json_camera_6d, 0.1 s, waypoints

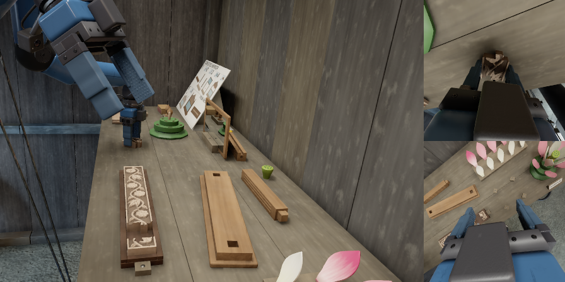R -109 -56 438, 49 85 18, -18 30 -94, 94. L -286 -4 1217, -8 95 31, -24 28 -93, 54. Base. Camera 423, 8 -95 -31
{"right": {"position": [-0.109, -0.056, 0.438], "rotation": [0.853, -0.429, -0.298, -0.178, 0.297, -0.938], "gripper": 0.094}, "left": {"position": [-0.286, -0.004, 1.217], "rotation": [0.966, 0.155, -0.207, -0.245, 0.283, -0.927], "gripper": 0.054}, "base": [0.000, 0.000, 0.000]}

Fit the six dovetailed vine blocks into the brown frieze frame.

{"right": {"position": [-0.109, -0.056, 0.438], "rotation": [0.856, -0.427, -0.290, -0.173, 0.292, -0.941], "gripper": 0.094}, "left": {"position": [-0.286, -0.005, 1.217], "rotation": [0.966, 0.153, -0.208, -0.245, 0.285, -0.927], "gripper": 0.041}, "base": [0.001, 0.000, 0.000]}
